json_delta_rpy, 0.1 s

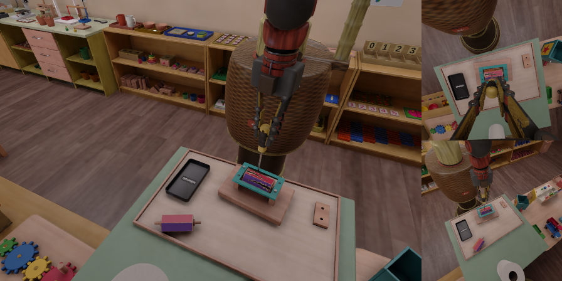R 395 78 953, 0 0 -100, 16 99 0, 24. Camera 853 170 1312, -67 -36 -65, -47 88 0

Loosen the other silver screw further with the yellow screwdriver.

{"arm": {"position": {"x": -1.8, "y": -3.6, "z": -0.2}, "rotation": {"roll": 0.0, "pitch": 0.0, "yaw": -11.9}, "grip": 0.12}}
